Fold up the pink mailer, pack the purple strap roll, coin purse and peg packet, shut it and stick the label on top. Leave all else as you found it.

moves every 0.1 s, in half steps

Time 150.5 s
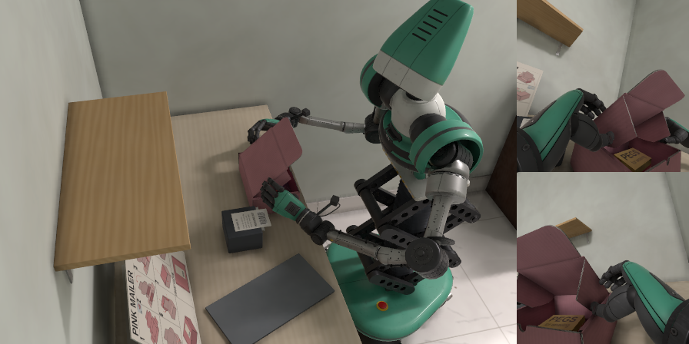C543 R501799609473531409426433499038t518522624i521575625m504575625r488575622l473578609e612812650 L511794549460520589570570516042t515480624i521424625m504424625r487423621l472424609e609777463

Rt492493500 L511496443t500491499i500504500m500501500r500501500l501501500
Rt492492500 L504498470t500490499m500499500r500501500l501501500
Rt492492500 Lt501490499i500505500m500500499
Rt492491500 Lt500503500m500504500r500504500l500503500
Rt491491500 Lt501493498i500505499r500506500
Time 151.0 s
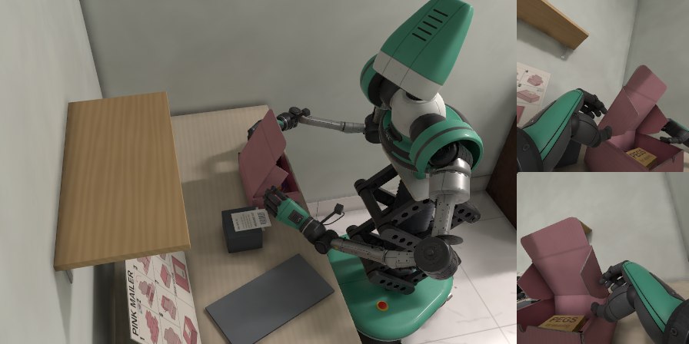C543 R501798609473531409426433499039t517521624i521575625m504575625r488575622l473578609e612812650 L512793542460520590570570516027t516470623i521429625m504427625r487424621l473425609e612773460

R497504502t491488499i500503500m500503500r500503500l500502500 L500494500498498497500t499502501i500502500m500501501r500502500l500502500
R493492515t490481499i500509500m500508501r500509500l500506500 L505474497489498488500t500499501i500504500m500504500r500504500l500505500
R490482527503500498500t490473497i500514500m500513500r500514500l500511500 L510452493481496477500t499501502m500505500r500504500
R486482525507498485500t491467496i500517500m500516500r500516500l500513499 L516440491474496470500t500498500i500504500l500505500
R482490513509496474500t493464493i500516500m500518500r500517500l500514497 L518440494474496470500t500496500i500504500m500505500r500504500l500505500
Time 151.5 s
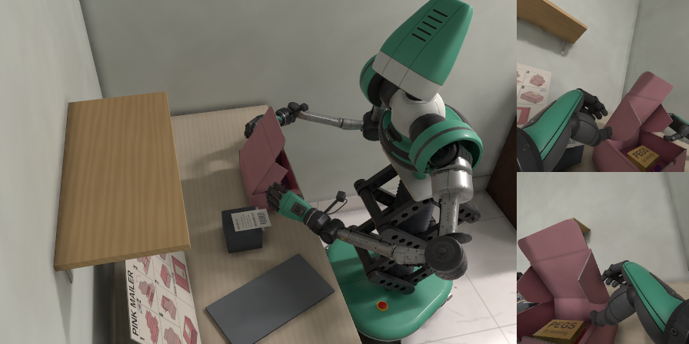C543 R499795612474534409423436498068t513504624i521588626m504588625r488589622l473589609e610811655 L514786540462535586579561510021t515470625i521434625m504433625r487432621l473431609e618766456

R482498503509496471500t494467490i500516499m500515500r500515500l500511496e475476565 L515450497480498475500t500495500i500504500m500505500r500504500l500505500
R483502500507496475500t495474490i500509500l500509496e478476555 L513462501483500480500i500504500m500505500r500504500l500505500e531540510
R486502500508498480500t495487493l499506497e478478545 L508468497484498482500t500496500i500504500m500505500r500504500l500505500e526552516
R484496499508498477500t499499498 L510462493483496480500t500495500i500504500m500505500r500504500l500505500e513530511
R483492500509496471500t500506502 L509448491478494476500i500504500m500505500r500504500l500505500
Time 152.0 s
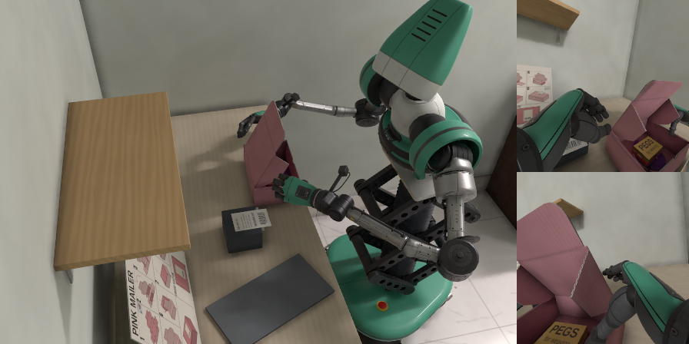C543 R495795613486544412411455492096t509472615i521602626m504602625r488603622l472601604e604805668 L518776539469555578589545504009t515464625i521440625m504440625r487437621l473439609e624771457

R478492501510496466500t505515508 L512442499475496471500t500495500i500504500m500505500r500504500l500505500
R476494500511496463500t506516508 L512440506474496470500t500495500i500504500m500505500r500504500l500505500
R476494500511496463500t505513506 L510442515475496469500i500504500m500505500r500504500l500505500
R476494500511496463500t503508503 L508444521475496469500t500497500i500505500m500505500r500505500
R476494500511496463500t504505502 L505448531472496468500i500505500m500503500r500505500
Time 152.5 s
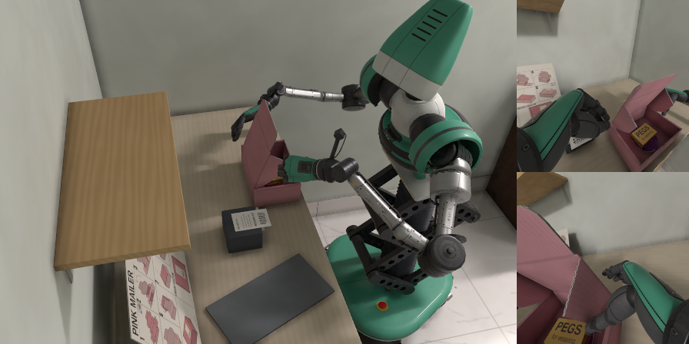C543 R490794613505554416402486485096t514490623i521601626m504602625r488603622l472601604e590795679 L521763541483576563598521501000t515458625i521446626m504448625r487444621l473446609e611767458

R476494500513496464500 L503452539472496468500t501488496i500506498m500503499r500506500
R477494502513498464500t502503501 L501456543472496468500t502476490i499511495m501506497r500504500
R477494502511498463500 L501458543474496470500t501485494i500507497m500503498
R478496501511496463500t499501500 L502460545474496470500t501493497i500504498m500502499
R477496499511496463500t499499500 L501460546474496470500t500499499i500502499m500501500
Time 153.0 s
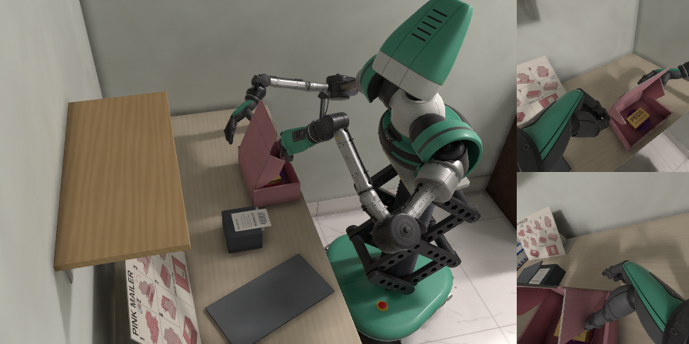C543 R485793613524557421403516482093t516493625i521601626m504602625r488603622l472601604e574785681 L522753549502589546600497502000t515454624i521446626m504450625r487449621l473447609e583756470

R476496500512496465500t499498499 L500462549472496468500
R476496500512496465500 L500466552472496468500e433412575
R477496499512496465500 L500474562474496470500e449396573
R478496496511496463500 L498478577476496473500e463390575
R476498497511496463500 L497490596478496476500e470394590
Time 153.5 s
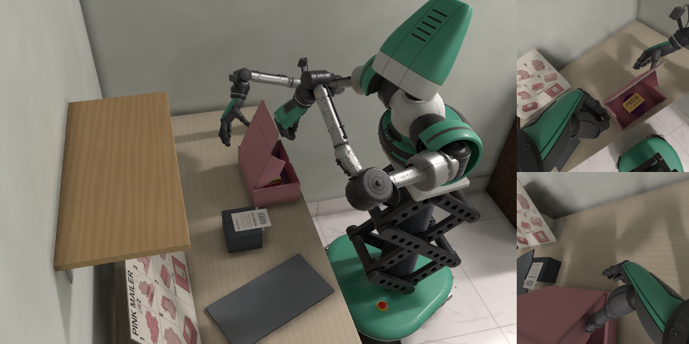C543 R480792613545554428414548482096t515491624i521601626m504602625r488603622l472601604e558777673 L523745563526593526595470509000t515456624i521446625m504450625r487449621l473447609e566733489

R476498497511496463500 L495506611482496478500e476402608
R477500495512496465500t501500500 L493520618482496478500
R473500490512496465500t503499500 L494524619483496480500e490440637
R482506478512496465500t501500500 L497520596487496485500e502450614
R499512464512496465500t501499500 L498506548
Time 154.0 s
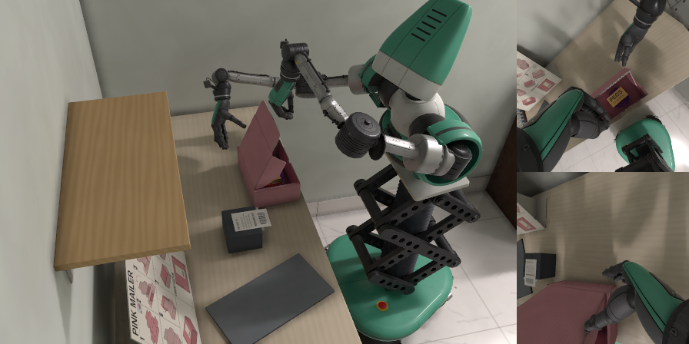C543 R474792611565541436437576485095t517491624i521601626m504602625r488603622l472601604e542766657 L522748592545589510586454519000t515456624i521446625m504450625r487449621l473447609e562714519

R512516465511498470500t498500500 L501502512499500498500i500503499
R507508478
R501502494502500496500t499500500 Lt501496499
hold
hold
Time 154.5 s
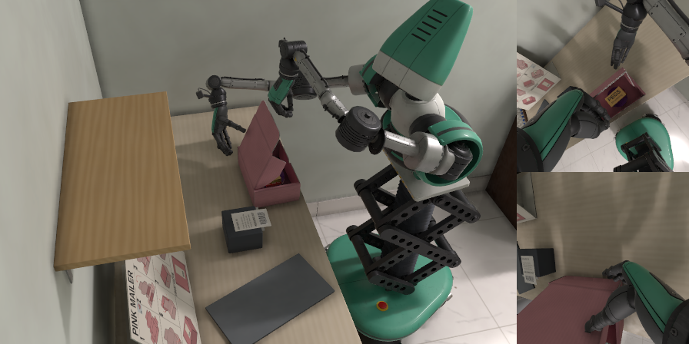C543 R476794606571535438448585488096t515491624i521601626m504602625r488603622l472601604e539763650 L522748594546588510586453520000t515456624i522446625m504450625r487449621l473447609e563714521

hold
hold
hold
L500498497
hold
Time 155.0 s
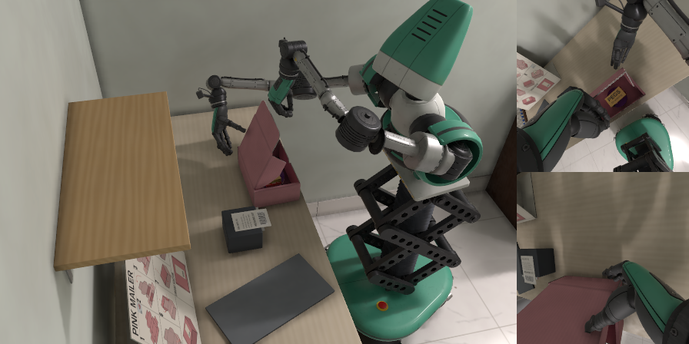C543 R476794606570535438448584488096t515491624i521601626m504602625r488603622l472601604e539763650 L522748594546588510586453520000t515456624i522446625m504450626r487449621l473447609e563714521

hold
hold
R510502466500498497500 L483504517502498496500e501498526
R519506430501496492500 L467508533503496493500e503494557
R524510409503494490500 L457512543503494490500e507496579
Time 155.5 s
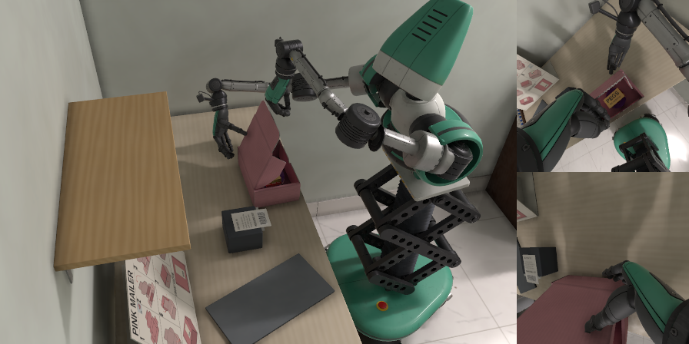C543 R478794600572534439450586488096t515491624i521601626m504602625r488603622l472601604e539765648 L519749596548587511585451520000t515456624i522446625m504450626r487449621l473447609e563713526

R524510417503494490500 L459512539501494492500
R525504448502496489500 L477518526
R524502483502498489500 L501526512
R516500501501500492500 L521534505499500508500t500496499
R507500503500500497500 L533544508498500514500
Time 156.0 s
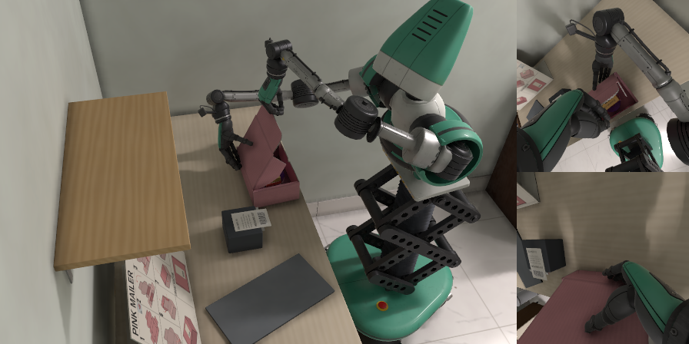C543 R484795589576529442457590489096t515491624i521601626m504602625r488604622l473601604e539767644 L515753602551585513582448522000t516457624i522446625m504454624r487449621l473447609e563715535

R503500500500500503500r499499500 L543558509493500525500t500496498
R504502502497500507500 L547566511492500533500m499494502e500488458
R508502504497500510500r498496501l497499501 L540568508493500532500t499496498e501490470
R511502505496502512500 L531564505496500525500e498502480
Rr497494501l495497502 L521562502495500521500e491522487
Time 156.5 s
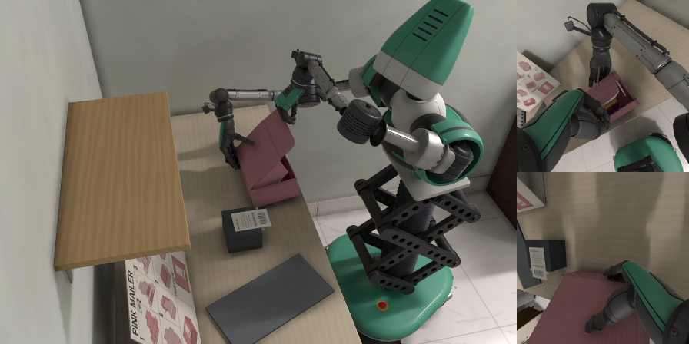C543 R484795589574535442449585486096t515491624i521601626m504602625r489608620l475606601e541770648 L526766605526596507593473525000t516458624i521447625m505459621r488452621l473447609e563712527

R507504503500502500500r497493502l494495503 L514562500495500521500e486534490
R510504503500502503500r497492502l494494504 L507564500495500521500t500495499e484542494
R513504505497504510500r497491502l494495503 L503562498495502521500e485544496
R511502505499504508500l495497502 L504560499495502521500t500496499e486546500
R505500504499502506500l497497501 L504554499496500522500m499494502e488544504
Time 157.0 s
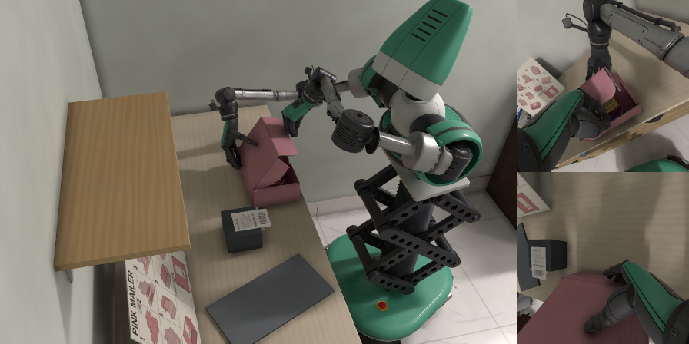C543 R486796590571539441443580485096t517489624i521601626m504603625r487601622l471600605e544775653 L528781606507600501596493525000t516456624i522446625m504455623r487450621l473447609e560721527

R504500502499500508500r499497501 L499550498496500522500e489546505
R508500504496500512500r500498501 L495548496495500521500e491544504
R508502504497502510500l498500500 L492548496495500521500m500496502e491548509
R504500502499502506500r501500500l498502499 L489544495495500523500e493548507
R506502501499500508500t498501500r501501500l499502499 L484550494494500529500e494556509
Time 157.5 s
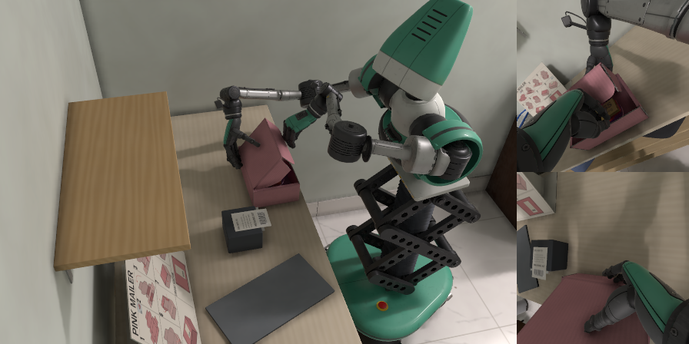C543 R487796590567543440437576483096t516490624i521601626m504603625r486600622l468600604e547777656 L526791605490599497596511526000t516456624i522446626m504454623r487450621l473447609e558732529

R507502503496500512500 L479552495492502533500t499498498e496560512
R504502502497500510500r500501500l500501499 L483536497495500523500e499542508
Rr500501500l501502499 L493514497498500511500i500502499e500518503
R500500500t500499500r500502499l502502499 L497502500
Rl504500500
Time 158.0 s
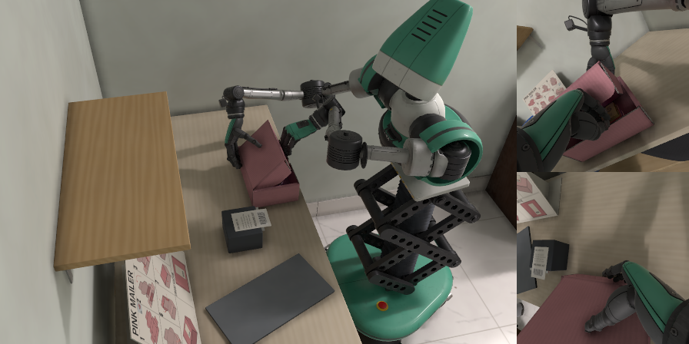C543 R488797591565546439432571482096t515491624i521601626m504603625r487602622l469604602e549778658 L522799604471595492592530525000t516456623i522446625m504453623r487450621l473447609e558740531

Rl503498501
hold
R503500500499500506500 L499504498499502506500
R506502501496502512500 L498510497495502521500e502520506
R510504503497502520500 L498512497494502526500e501528509
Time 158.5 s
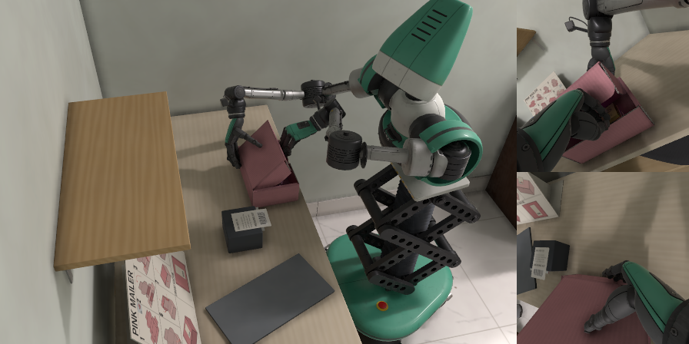C543 R488797591564547439431570482096t516490624i521601626m504603625r487603621l472602603e550779660 L522799604468595492591533524000t516456623i522446625m504453624r487450621l473447609e558741532

R510504503496502522500t498501500 L499508498
R511506502493500525500 L499498498496500512500i499503500
R514508502492500527500t496501500 L499482498495500521500t500494499i499504499m500498501r500504500l500504500e501508509
R517512503493500532500 L500480500492500533500i499505499r500499500l499500500e503520515
R518512502493500535500t495502500 L504494502491500536500t500492498i499505498r500499500e507534520
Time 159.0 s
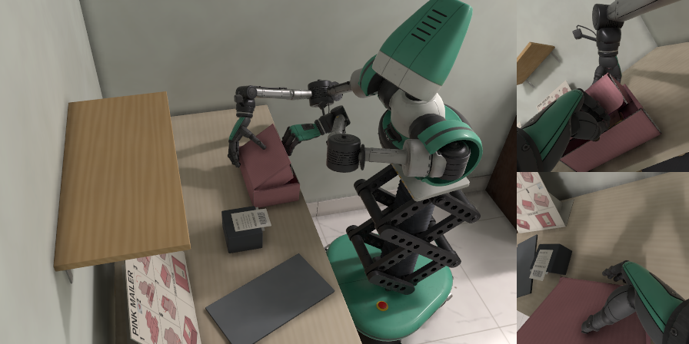C543 R490798592551556435417551479096t522487623i521601626m504603625r487603621l472602603e558784667 L521799604449585487582553521000t516457624i521448625m504455623r487451621l473449610e558746534

R520518501493498535500t489505501 L508500504493500532500t500490497l500498500e507532520
R519522499493498535500t487506502 L512498504t501488496i500504499e505526511
R513526498492500537500t485507502 L518488502500500503500t501487496i500505498m500498501e502520499
R507520500492500537500t485507501l499502499 L524476503501500492500t501487495i499508497e498500494
R504522499493500535500t491508502i500499500m500498500l500502499e545516522 L519464499502500489500t500490496i499505497e494474492
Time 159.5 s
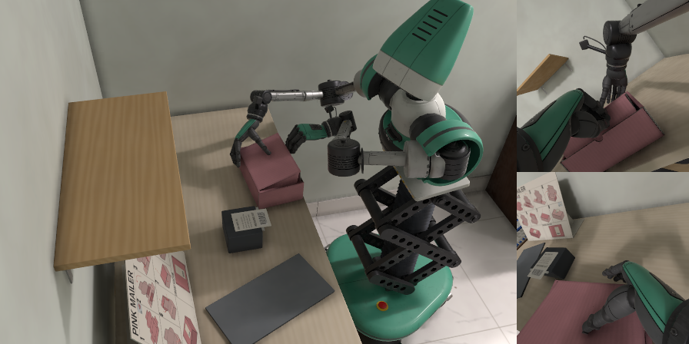C543 R492801592534564431406524476096t516490624i521601626m504603625r487603621l472603603e569788674 L525797604439578484576562519000t516454624i522446626m504453624r487449621l473447610e559751536

R500518500492500530500t498514503i500495501m500496500 L506448491501500492500t499499499i499503499m500498501e494458485
R500514500493500525500t503507502i500498501m500498501 L488444472500504497500i500503499e492468457
R500512500494500519500t501505501 L467458443501510504500i500503499e492496413
R500510497495500513500m500501500 L451476414498518511500e497518375
R499508496t498500500i500505499 L447488398498522514500e509506357
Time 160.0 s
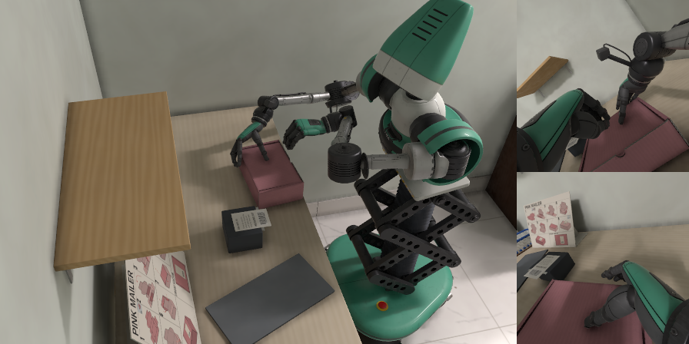C543 R491803592521566428403504475088t518495625i521596627m504600626r487603621l473605602e576790676 L521786595439578489577562514000t516455623i522446626m504452624r487449621l473447610e557747521

Rt497499500m500501500 L449496394499524516500t499498499e520484358
Rt495496499i500506499m500502500l500498501 L448496395499522516500m499498501e533466366
Rt494495499 L457500415499516513500e534472395
Rt493495498l500498501 L476500453
Rt492496498l500498501
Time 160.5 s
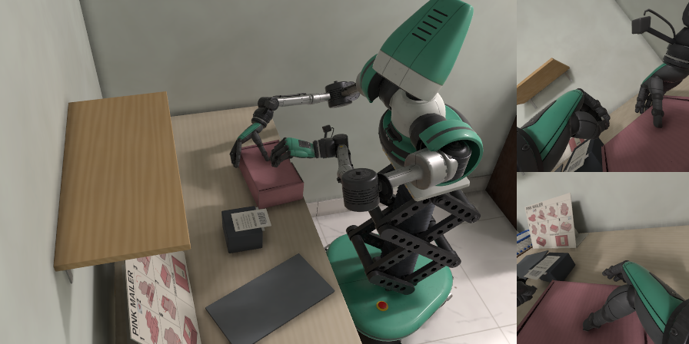C543 R491804592521565427403503475095t519491624i521601626m504602626r487603621l473603603e576791676 L510785573429571498571571502000t515456623i522446626m504451624r487449621l473447610e564742493

Rl499501500 L498500501500500500500
Rt491497499 Lm500499500
Rt490498499l499501500
Rt490499499l500498501 Lm501500500
Rt490500499l500497502
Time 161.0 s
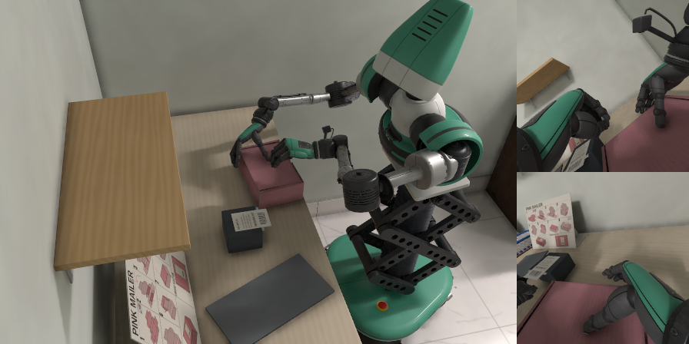C543 R491804592521565427403503475096t518489624i521601626m504602626r487603621l472604603e576791676 L510785573429571498571571502000t515456623i522446626m504451624r487449621l473447610e564742493

R501506502500500503500t490500499 L500500503
Rt489500499l500497501 L501500504
Rt489501499l500498501
Rt488501499
Rt488502499l500499501
Rt488502499
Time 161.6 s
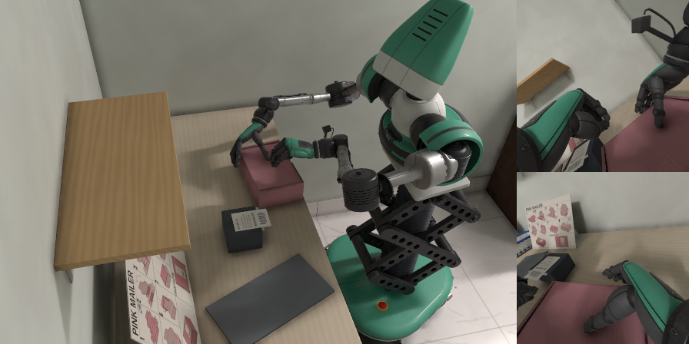C543 R491804592520565427403503476096t517489623i521601626m504602626r487603621l472601604e576791676 L510785573429571498571571502000t515456623i522446626m504451624r487449621l473447610e564743493

R503508500t487502499l500499500
R509512496499492508500t487503499l500501499
R516516488496484515500t487504499
R516518488498486514500l499502499
R513522491l499504498
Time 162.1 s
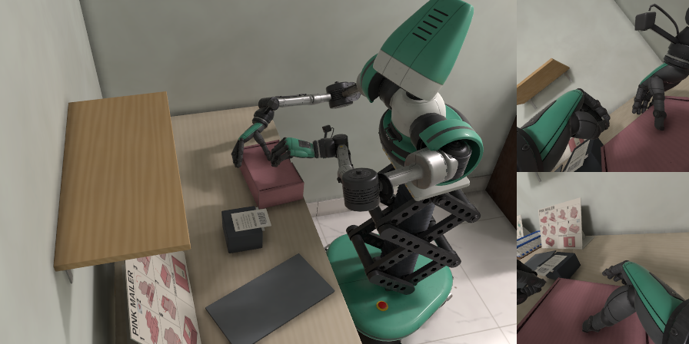C543 R493803591522565427405497468096t520490623i521601626m504602626r487603621l473599605e577791676 L510785573429571498571571502000t515456623i522446626m504451624r487449621l473447610e564743493

Rt483504499l499502499
Rt482506499l499503498
Rt481508499l499503498
R501508494506498505500t481509500 L498500480498498501500t500500499i500501500m500498501r500498500l500499500
R499486491521492505500t480509500 L494500436499492506500t499509501i500494501m500491501r500491501l498491501
R493466493531488505500t491512502i500498500m500496500r500494500l500499501 L499504398499488508500t499520501i500489500m500483501r500486500l499485500e535492436
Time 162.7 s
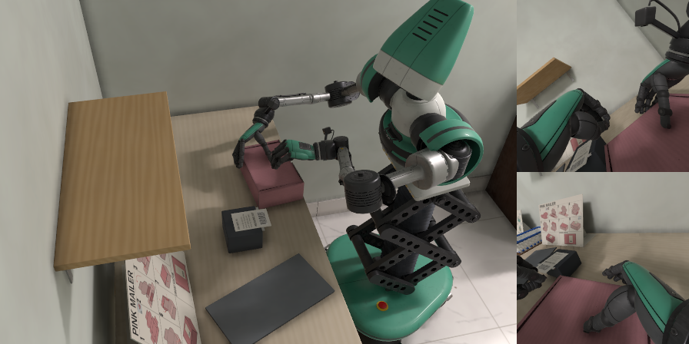C543 R494802590524569432406499466096t514491624i521601626m504602626r487603621l472600605e574790676 L510785568428570496570572503000t515457623i522445626m504449625r487447622l472445610e566743489

R488450501536486506500t499515501i500493500m500490500r500489500 L515510386500486510500t499523501i500484500m500481500r501484500l500482500e544494427
R489446513538486505500t509510501i500492500m500489500r500487500 L538518395500484510500i500486499m500485500l501488499e542500438
R490450527538486505500t507507500i500495499m500489500r500487500l500501500 L561524406499484508500t500508500r500491500l501491499
R488460535538486502500t503508500i500493499m500489500r500487500 L562534414499484508500e549540445
R486470542537488501500t501511500i500491500m500488500r500487500 L543548418500486507500e563566440
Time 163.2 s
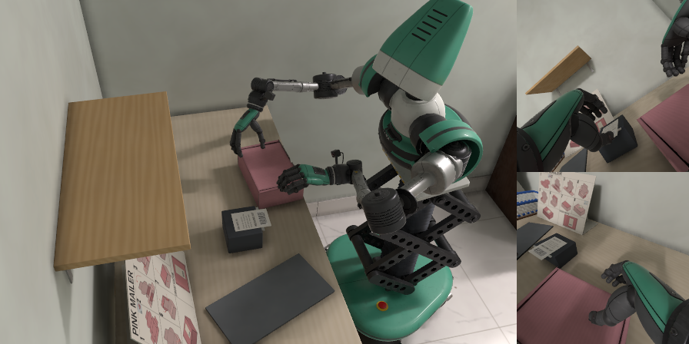C543 R491792595528588461411509456067t515508625i521591626m504588626r487586621l473599605e561779675 L520790542424563487562577511037t515480624i522427625m504428625r488428622l473425609e577745473

R487476544537488501500t500510500i500490500m500488500r500488500 L503558429499490506500t500499500i499500500e565574449
R488480545537486501500t500509500i500490500m500488500r500488500l499502499 L451562449r500499500
R488480545537486501500t500509500i500491500m500487500r500488500 L433550471
R486480546537486501500t500509500i500489500m500487500r500488500 L454526491
R489486537532488500500t500509500i500487500m500487500r500490500l500502499
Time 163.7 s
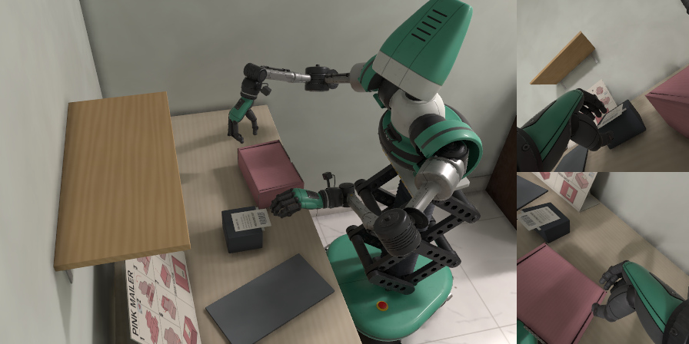C543 R488787608530595494416523451034t515522625i521575626m504568626r488567621l472599605e552770672 L512802530423561483560579513036t515479624i521427625m504428625r487427622l473425609e585756468

R497490520t500510499i500486499m500494499r500495500
R501496504506498501500t500505499i500493499r500497500l500499500
Rt502518495i500490497m500494498l500499500
Rt500501500i500496500m500498500l500497502
Rt500500501l500495502
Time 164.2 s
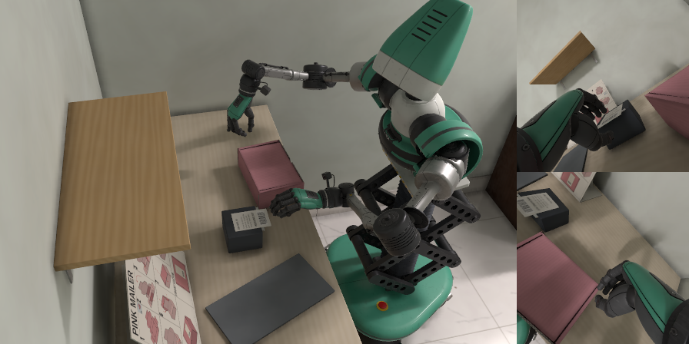C543 R487786611529596503418527450005t516538622i521559624m504558624r488560621l472596607e551768671 L512802531423561483560579513036t515479624i521427625m504428625r487427622l473425609e585756468

Ri500502501l500490503
Rt501510497i500495498m500497499l501486502
Rt500501500i501500500m500500501l501493501 Le515522494
Rt501508497i500495499m500498499l500493500 Le534546488
Rt499494502i500503502m500502501l500499500 L500500500e545560488
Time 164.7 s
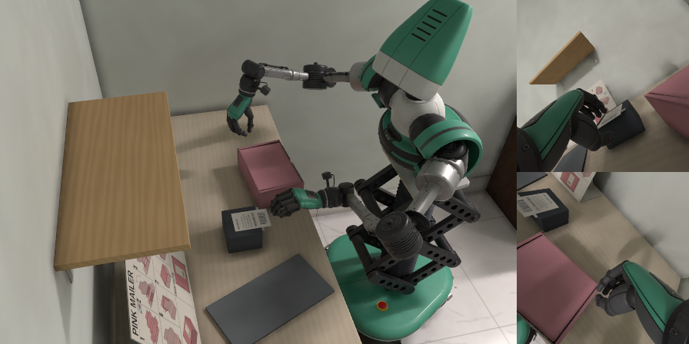C543 R487786611529596503418527450005t516538623i521558625m504558625r488560621l473583609e551768672 L512802531423562483560579513036t515479624i521427625m504428625r487427622l473425609e588760467

Rt500502500i500499500m500499500l500493500 Le546560492
Rt501508497i500496498m500498499l500490500 Le545558495
Rt500497501i500501500m500501500l500485500 Le545558498
Rl499488500 L501500502e546556502
Rl500490500 Le546554506
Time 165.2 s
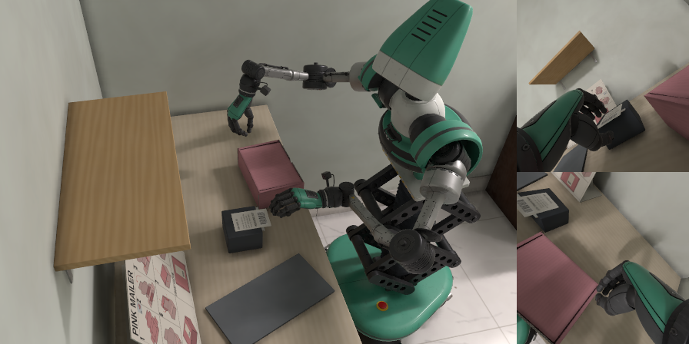C543 R487786611529596503418527450002t516540623i521557624m504558624r488560621l472569609e551768672 L512802531423562483560579513036t515479624i521427625m504428625r487427622l473425609e599774466

Le547552511
Le546554514
Le547554518
Le548552522
Le549552527
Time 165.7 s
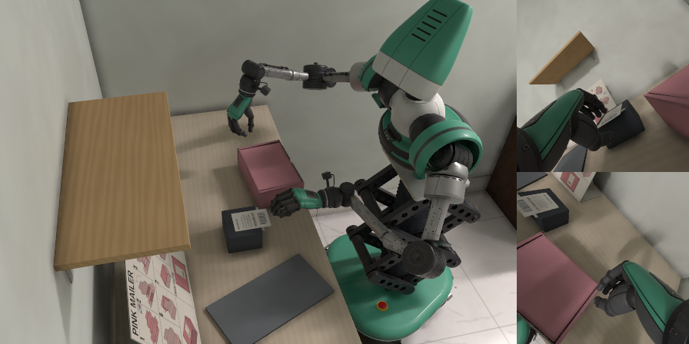C543 R487786611529596503418527450010t515534624i521559625m504559625r488560621l472562609e551768672 L512802531423562483560579513036t515479624i521427625m504428625r487427622l473425609e611788470

L501498502e549552534
Le551552540
Le551550545
Le553548551
L500500500e539536541
